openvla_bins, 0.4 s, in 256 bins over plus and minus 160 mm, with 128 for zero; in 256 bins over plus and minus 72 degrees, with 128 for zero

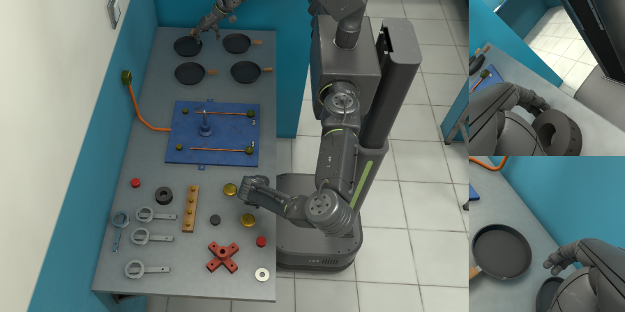R -107 -474 1791, 0 59 80, -98 16 -13, 68, tips 13 -1 105, 20 80 105, 5 80 105, -8 34 55, -18 33 50. L 91 133 1480, 0 60 80, -31 76 -57, 72, tips 13 3 104, 20 -82 106, 5 -81 105, -8 -34 55, -18 -33 50. Base. Camera 1279, 0 -59 -81

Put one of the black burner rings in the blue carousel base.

128 128 128 128 128 128 214 128 128 128 128 128 128 128 128 128 128 128 128 128 128 128 128 128 128 128 128 128 152 128 117 128 128 138 128 128 139 128 128 128 128 128 128 128 128 128 128
